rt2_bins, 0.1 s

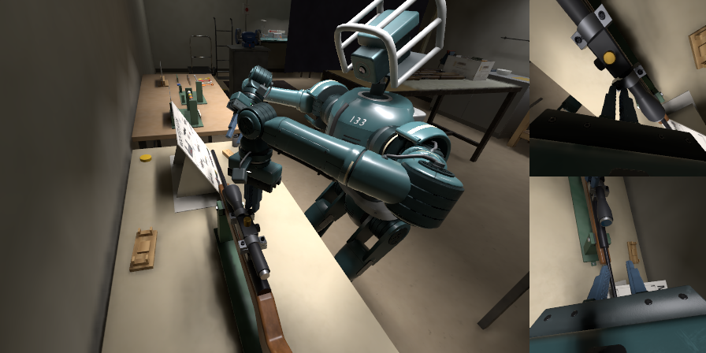R 448 -64 297, 51 51 -69, 81 -2 59, 30. L 467 180 236, 1 0 -100, 63 -78 0, 8. Base. Camera 622 625 629, -31 -77 -55, -94 33 7

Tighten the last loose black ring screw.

0 128 128 128 128 128 128 185 128 128 128 129 127 89 255 128 128 128
